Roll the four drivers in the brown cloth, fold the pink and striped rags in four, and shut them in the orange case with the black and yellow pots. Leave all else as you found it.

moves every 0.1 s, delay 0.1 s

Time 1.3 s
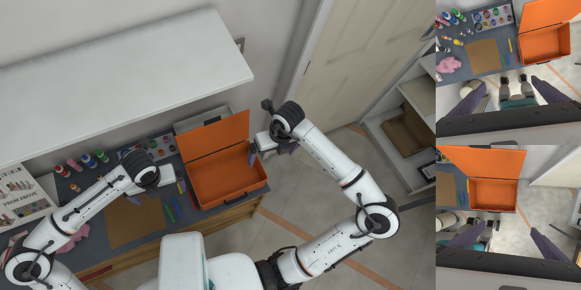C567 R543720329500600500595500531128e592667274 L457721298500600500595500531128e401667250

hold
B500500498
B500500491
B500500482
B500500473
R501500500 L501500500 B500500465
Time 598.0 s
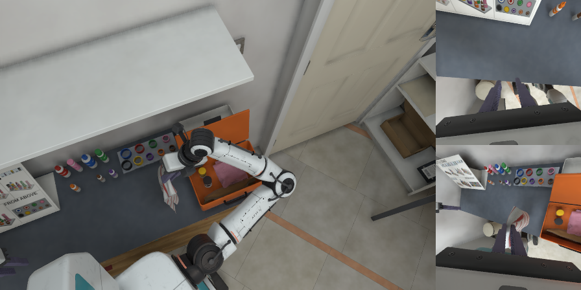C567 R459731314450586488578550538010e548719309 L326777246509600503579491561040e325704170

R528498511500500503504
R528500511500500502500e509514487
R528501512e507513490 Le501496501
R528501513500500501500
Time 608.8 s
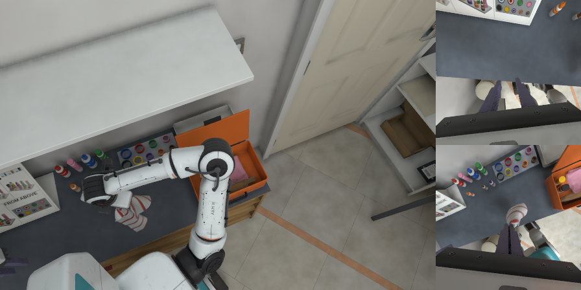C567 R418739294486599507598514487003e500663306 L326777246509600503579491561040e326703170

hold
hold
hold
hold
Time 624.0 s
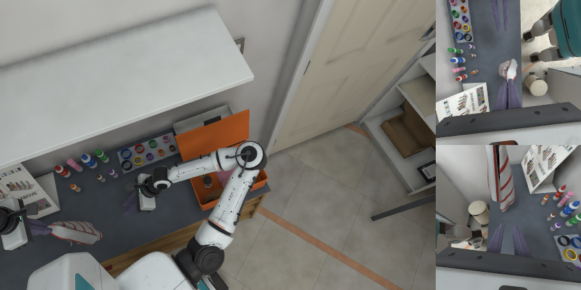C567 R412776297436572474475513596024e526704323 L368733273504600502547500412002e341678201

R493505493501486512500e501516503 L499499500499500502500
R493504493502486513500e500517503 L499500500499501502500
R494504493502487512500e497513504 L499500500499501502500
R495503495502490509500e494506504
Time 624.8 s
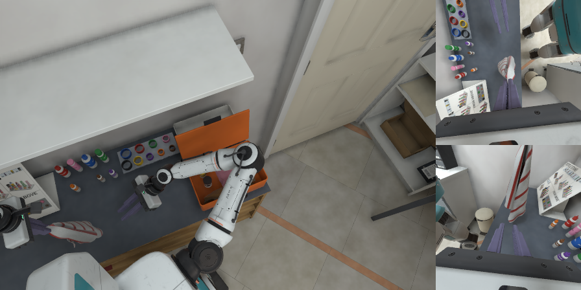C567 R408779292429556457448501585024e525712325 L367733273500600500547500412002e343676203

hold
hold
hold
hold
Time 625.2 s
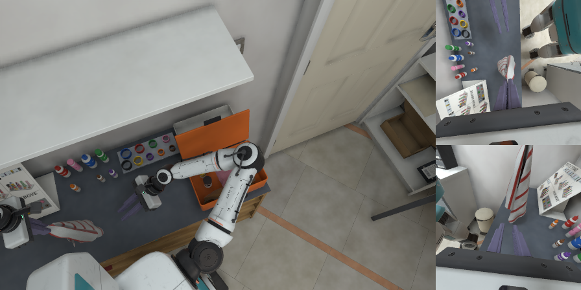C567 R408779292429556457448501585024e525712325 L367733273500600500547500412002e343676203

hold
hold
hold
hold
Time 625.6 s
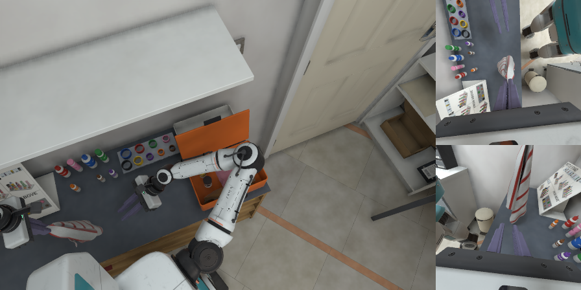C567 R408779292429556457448501585024e525712325 L367733273500600500547500412002e343676203

hold
hold
hold
hold
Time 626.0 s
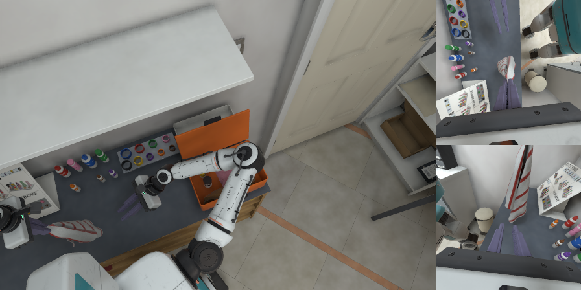C567 R408779292429556457448501585024e525712325 L367733273500600500547500412002e343676203

hold
hold
hold
hold
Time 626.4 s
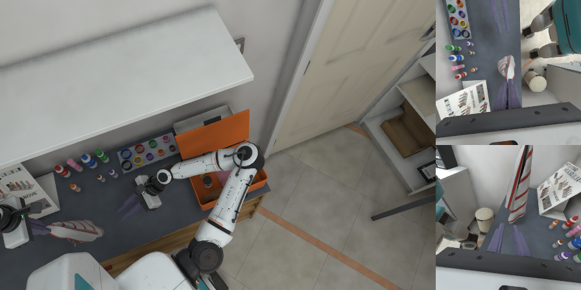C567 R408779292429556457448501585024e525712325 L367733273500600500547500412002e343676203

hold
hold
hold
hold
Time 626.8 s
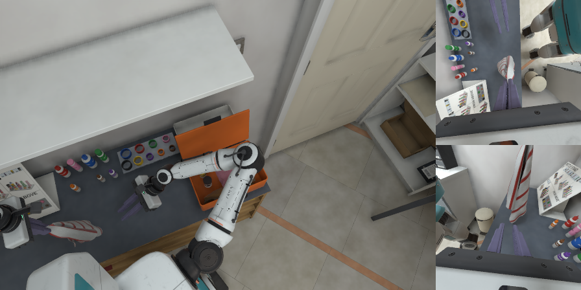C567 R408779292429556457448501585024e525712325 L367733273500600500547500412002e343676203

hold
hold
hold
hold
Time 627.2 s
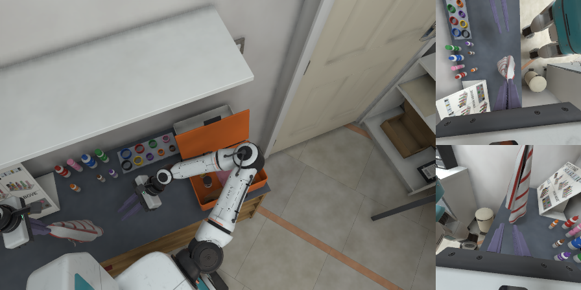C567 R408779292429556457448501585024e525712325 L367733273500600500547500412002e343676203

hold
hold
hold
hold
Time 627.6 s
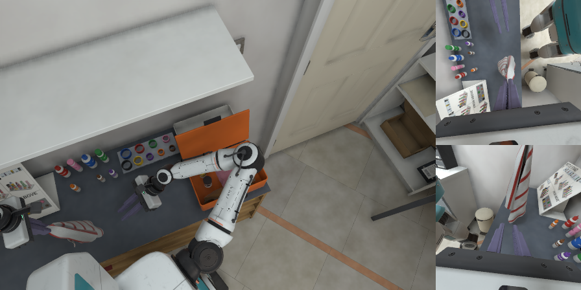C567 R408779292429556457448501585024e525712325 L367733273500600500547500412002e343676203

hold
hold
hold
hold
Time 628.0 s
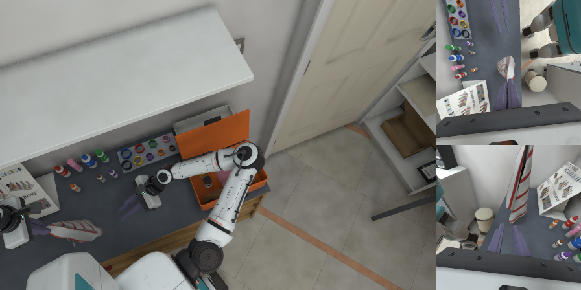C567 R408779292429556457448501585024e525712325 L367733273500600500547500412002e343676203

hold
hold
hold
hold
